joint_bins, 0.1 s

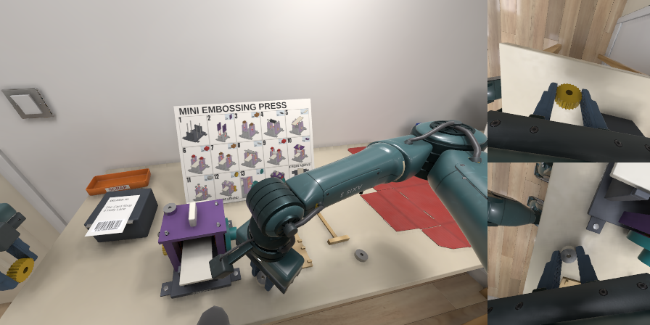R joints 93 31 -97 135 -92 84 -21, 275 -74 911, 1 1 -100, 81 58 1, 25. L joints 130 89 -125 124 93 -93 -52, 333 383 951, 1 0 -100, 100 5 1, 37. Torso joints 360. Base. Head -8 35. Camera 117 -12 1305, 81 -11 -57, -14 -99 0

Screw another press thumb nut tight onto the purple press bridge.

135 125 140 124 143 135 89 1 128 128 128 128 128 128 128 1 128 128 128 128 128 128
